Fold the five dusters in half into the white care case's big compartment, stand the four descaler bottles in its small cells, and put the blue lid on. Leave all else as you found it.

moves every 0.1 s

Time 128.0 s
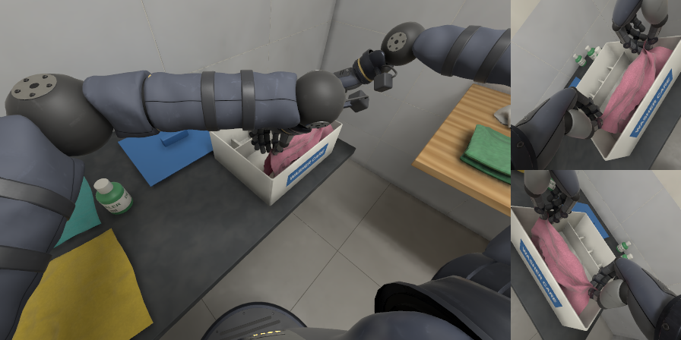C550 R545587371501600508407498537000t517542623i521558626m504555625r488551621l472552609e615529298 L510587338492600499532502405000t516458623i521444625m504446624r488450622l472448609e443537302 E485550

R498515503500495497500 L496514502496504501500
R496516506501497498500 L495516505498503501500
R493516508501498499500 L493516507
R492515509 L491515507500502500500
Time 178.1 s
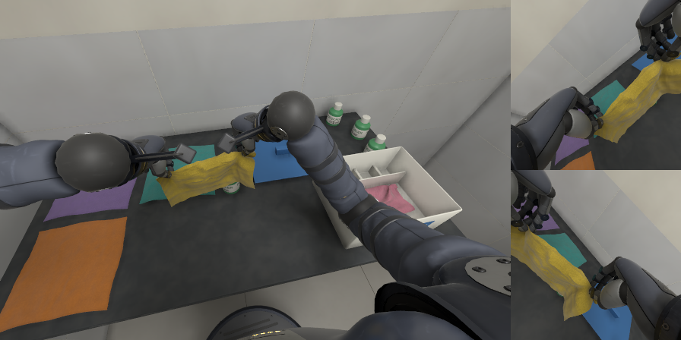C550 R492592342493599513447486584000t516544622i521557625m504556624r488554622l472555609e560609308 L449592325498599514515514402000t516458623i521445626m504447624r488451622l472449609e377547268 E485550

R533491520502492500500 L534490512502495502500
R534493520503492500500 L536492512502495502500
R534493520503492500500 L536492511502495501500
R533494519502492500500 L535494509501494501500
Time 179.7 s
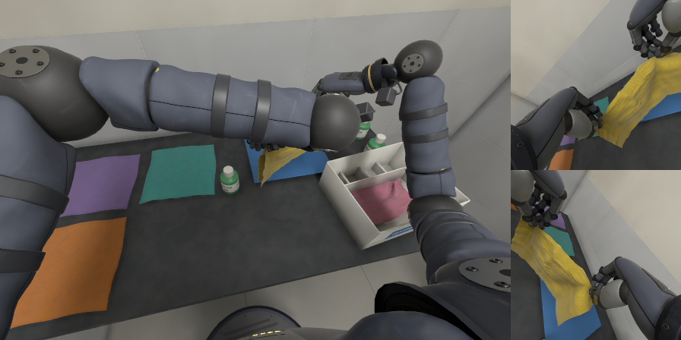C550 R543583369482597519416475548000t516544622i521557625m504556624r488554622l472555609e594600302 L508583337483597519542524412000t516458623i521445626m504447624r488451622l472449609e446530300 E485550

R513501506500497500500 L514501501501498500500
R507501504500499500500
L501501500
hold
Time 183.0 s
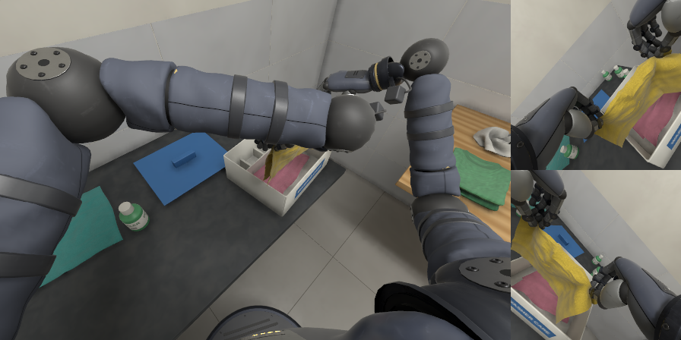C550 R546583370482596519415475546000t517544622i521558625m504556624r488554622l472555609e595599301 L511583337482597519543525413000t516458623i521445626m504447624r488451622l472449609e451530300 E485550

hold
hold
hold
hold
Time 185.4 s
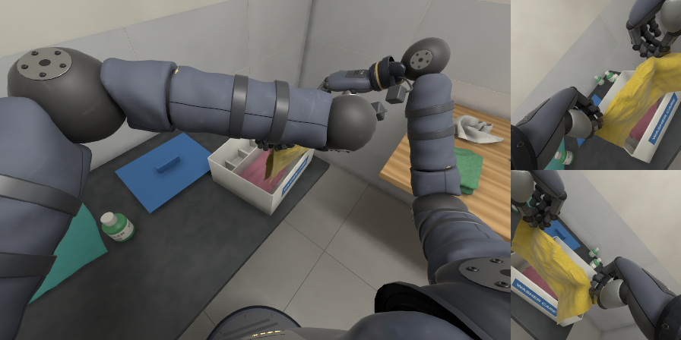C550 R545582370481596519415475546000t517544622i521558625m504556624r488554622l472555609e595599301 L511583337482597519543525413000t516458623i521445626m504447624r488451622l472449609e451530300 E485550

R498501501 L497500500
R496501501
hold
hold
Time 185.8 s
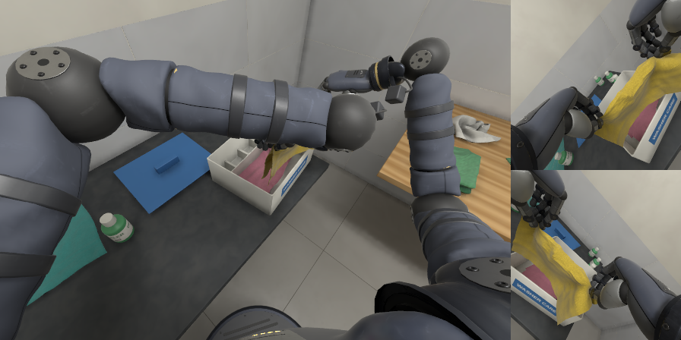C550 R545582370482596519415475546000t517544622i521558625m504556624r488554622l472555609e596599301 L511582337483597519543525413000t516458623i521445626m504447624r488451622l472449609e452530299 E485550

hold
hold
L499501500
hold
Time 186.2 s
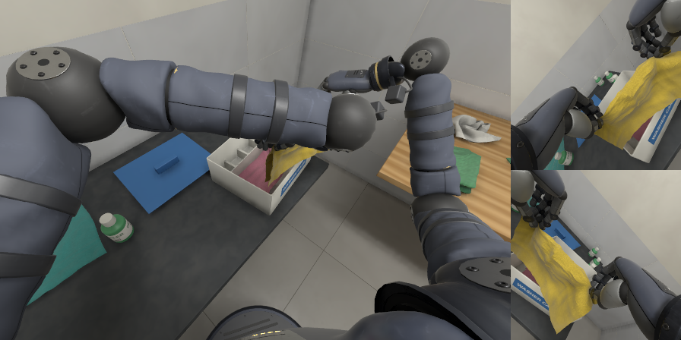C550 R545582370481596519415475546000t517544622i521558625m504556624r488554622l472555609e595599302 L511582337482597519543525413000t516458623i521445626m504447624r488451622l472449609e451530300 E485550

hold
hold
R500500500500500500500 L500500500
hold
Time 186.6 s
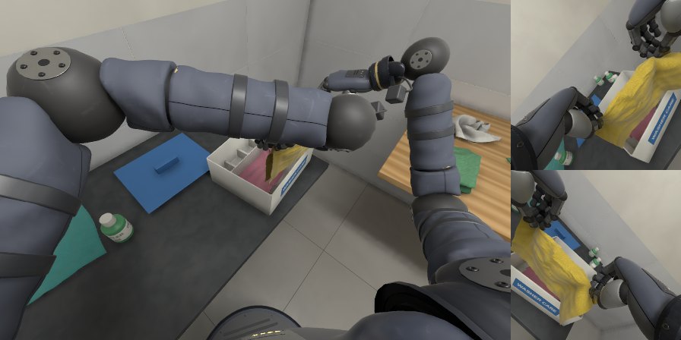C550 R545582370481596519415475546000t517544622i521558625m504556624r488554622l472555609e595599302 L511582337482597519543525413000t516458623i521445626m504447624r488451622l472449609e451530300 E485550

hold
hold
hold
hold
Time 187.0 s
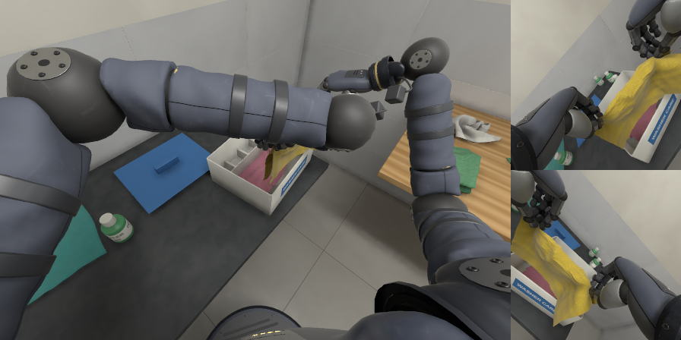C550 R545582370481596519415475546000t517544622i521558625m504556624r488554622l472555609e595599302 L511582337482597519543525413000t516458623i521445626m504447624r488451622l472449609e451530300 E485550

hold
hold
hold
hold
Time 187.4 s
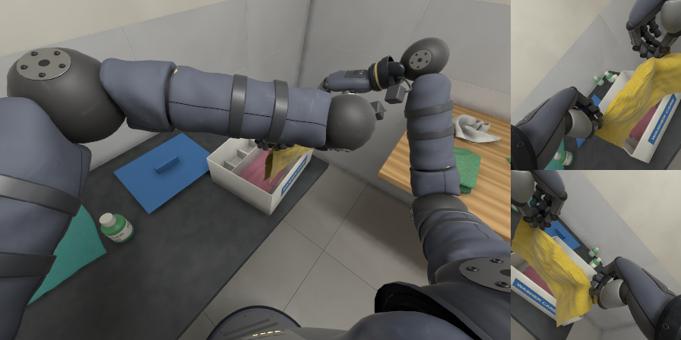C550 R545582370481596519415475546000t517544622i521558625m504556624r488554622l472555609e595599302 L511582337483597519543525413000t516458623i521445626m504447624r488451622l472449609e451530300 E485550

hold
R499500502500499500500 L499500501500499500500
R496501505500498500500 L498501503500498500500
R493502509499497499500 L498503505499497500500
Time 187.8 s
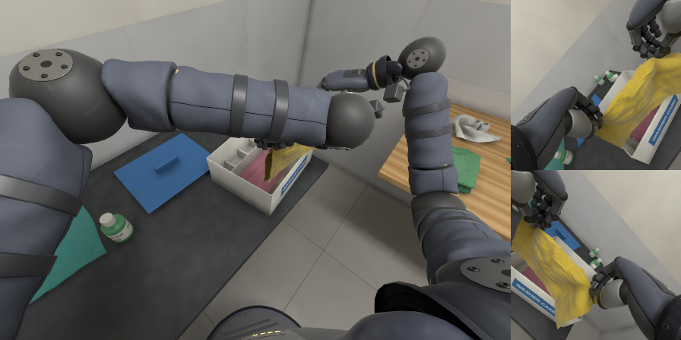C550 R544583371481596518414475544000t517544622i521558625m504556624r488554622l472555609e594598302 L511583338482597519544525414000t516458623i521445626m504447624r488451622l472449609e451531300 E485550

R492504512499496499500 L497504507499497499500
R490505515499495498500 L496505510499496499500
R488507517499494498500 L495507511498495499500
R487508518499493498500 L496509511498495499500
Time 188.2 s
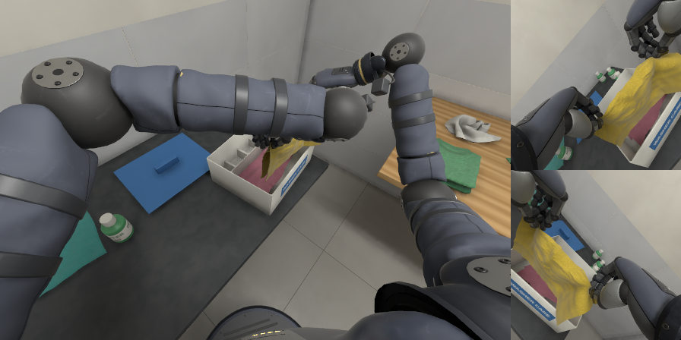C550 R540585377482597515411478539000t517544622i521558625m504556624r488554622l472555609e590596308 L510585342482597516549523416000t516458623i521445626m504447624r488451622l472449609e452533300 E485550

R487510518499493498500 L496510511498496498500
R489512516499493497500 L497512511498496498500
R490515514499493496500 L497514509497497498500
R493518510499494496500 L498518506496498498500
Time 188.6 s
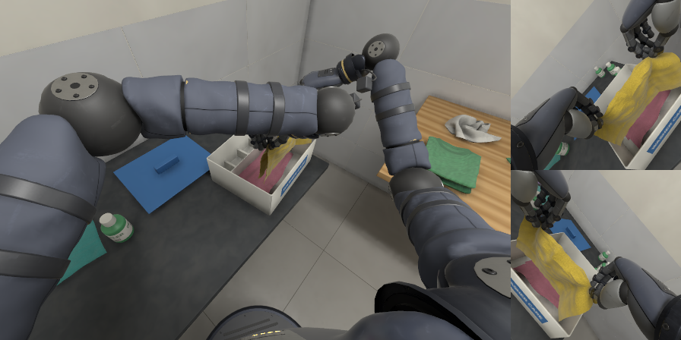C550 R535591384486598511406483528000t517544622i521558625m504556624r488554622l472555609e585593313 L508591346485598510555517418000t516458623i521445626m504447624r488451622l472449609e452537301 E485550

R495520506500494495500 L498520504496499497500
R498522502500495494500 L499522502495501497500e494521503
R500522500499496494500 L500522500495502497500e493524503
R500523499499496495500 L500523499495503497500
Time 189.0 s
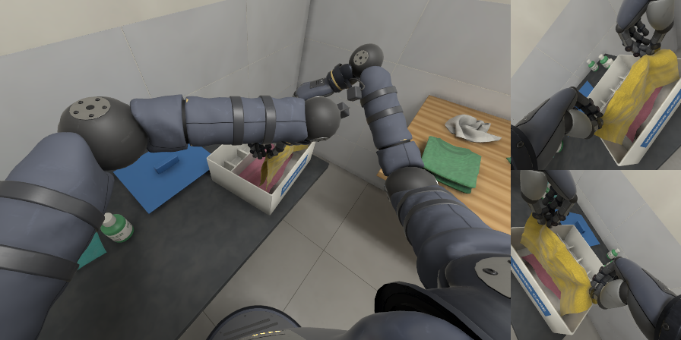C550 R535599385492599509403490522000t517544622i521558625m504556624r488554622l472555609e583593314 L508599347488599504555510417000t516458623i521445626m504447624r488451622l472449609e450545302 E485550

R500523499499497495500 L501523499496504497500e495520502
R501523499499498495500e500502498 L501524499496504497500e494524501
R501522500499498496500e498506498 L500523500496503498500e495521500
R499523500500498497500 L498523501497503499500e497517500
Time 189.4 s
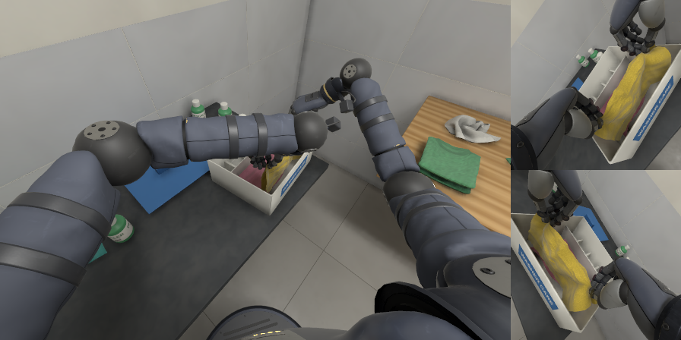C550 R535611385499600507402498518000t517544622i521558625m504556624r488554622l472555609e583595313 L509611347492600498550502414000t516458623i521445626m504447624r488451622l472449609e448554303 E485550

R497522501 L498522501e497520499
R495521503501499499500 L495521503499501500500e495522498
R492521505501499499500 L493521504499501500500e494519498
R490520507 L490520506e493518498
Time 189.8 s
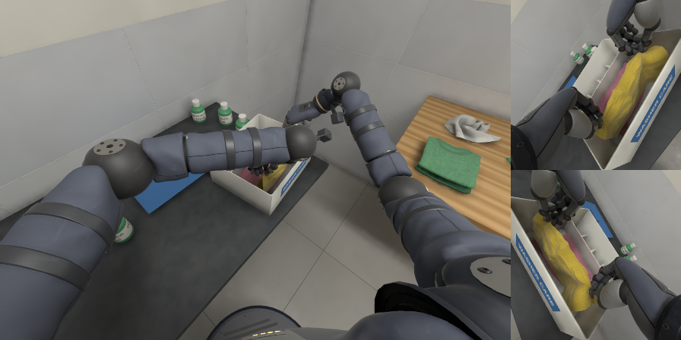C550 R533619386501600509401499516000t517544622i521558625m504556624r488554622l472555609e580598312 L507619348492600496549501413000t516458623i521445626m504447624r488451622l472449609e446562302 E485550

R489519508500499499500 L488520508e492520497
R488517508 L487518509e492517497
R487517508 L487517508e491517496
R486515509 L486515509e491518496
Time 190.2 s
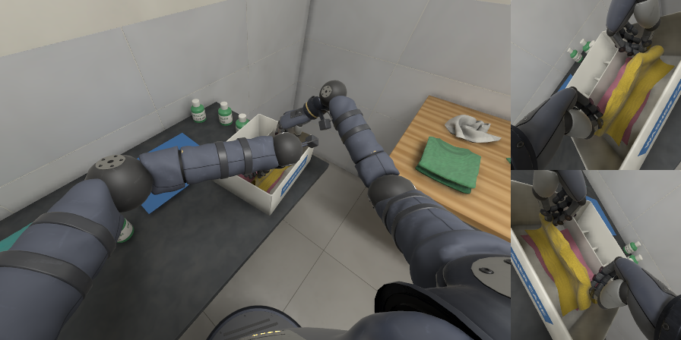C550 R528628390501600508401500515000t517544622i521558625m504556624r488554622l472555609e575599313 L501628352492600496549501413000t516458623i521445626m504447624r488451622l472449609e443570301 E485550

R486513510 L485514510e490514496
R486510510 L486511509
R488508509 L488508508
R491505506 L491506506
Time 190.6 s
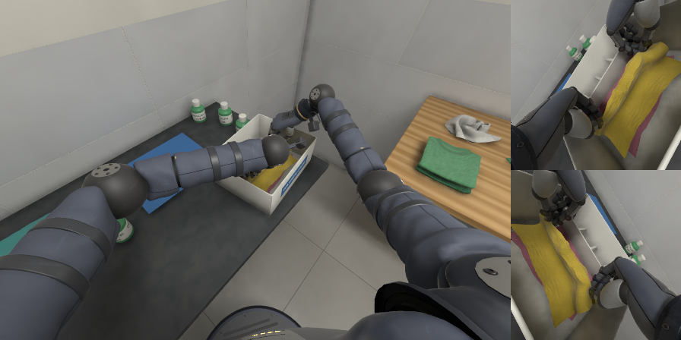C550 R523632393501600508401500515000t517544622i521558625m504556624r488554622l472555609e570598315 L496632356492600496549501413000t516458623i521445626m504447624r488451622l472449609e440574299 E485550

R494503504 L494504504
R497502502
L499500500
hold
hold
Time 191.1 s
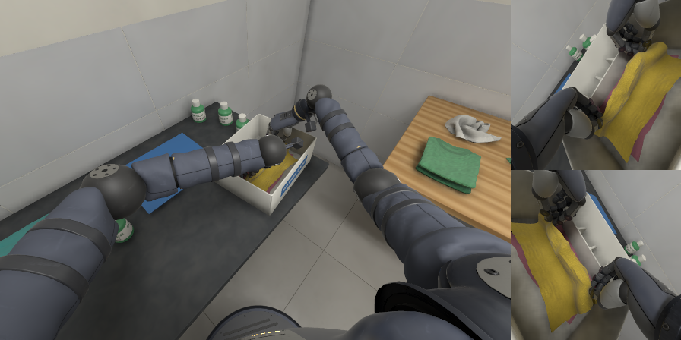C550 R521633394501600508401500515000t517544622i521558625m504556624r488554622l472555609e568597316 L495633357492600496549501413000t516458623i521445626m504447624r488451622l472449609e439574299 E485550

R496499502501501502500 L494499502500501501500
R491499505503501503500 L489499504501501503500
R488499506504500504500 L487499505503500505500
R489498507504500505500 L489499505503500505500e498503499
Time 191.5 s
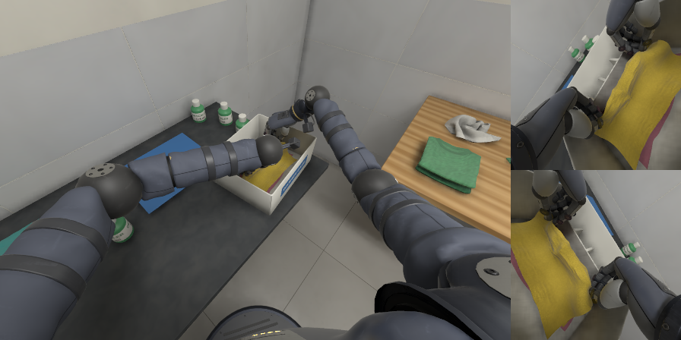C550 R518633396498599512401496516000t517544622i521558625m504556624r488554622l472555609e567598316 L491632358488599498548504412000t516458623i521445626m504447624r488451622l472449609e438574299 E485550

L494498504502500503500
hold
R500499500
hold
hold
